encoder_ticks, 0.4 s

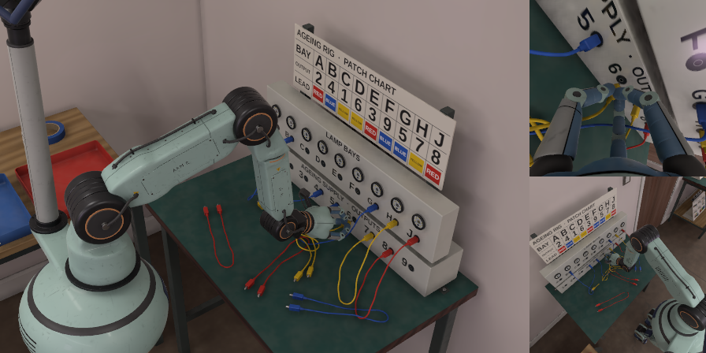R joints 9 59 110 -10 -57 62, 633 -71 833, 89 0 -46, 23 -86 45, 2, tips 0 -13 146, 1 0 143, -10 9 146. Torso joints 312. Base. Camera -317 -1074 2090, 44 64 -63, 82 -57 0
2154,2724,3296,1929,1401,2751,2,0,-13,146,1,0,143,-10,9,146,312,0,0,2048

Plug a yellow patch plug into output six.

2152,2724,3283,1928,1412,2754,0,0,-2,140,-8,-5,136,4,-2,137,312,0,0,2048
